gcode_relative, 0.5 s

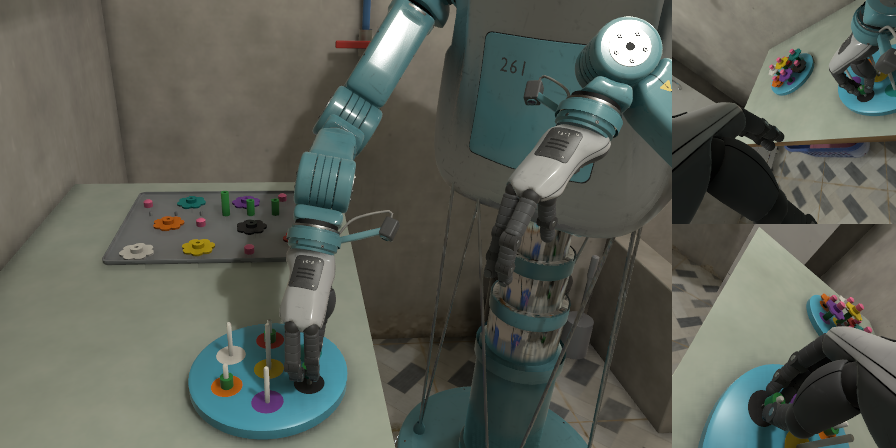R 553 -35 829, 0 0 -100, 88 47 0, 7, tips 15 35 124, 24 57 126, 7 59 125. L 388 132 990, 0 0 -100, -100 0 0, 96, tips 15 12 123, 21 -106 124, 4 -106 125. Base. Camera 931 357 1290, -65 -61 -44, -69 72 2

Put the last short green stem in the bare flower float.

T1 G91 G1 X0.0 Y0.1 Z-10.7 A0.0 B0.0 C0.0 S0.0
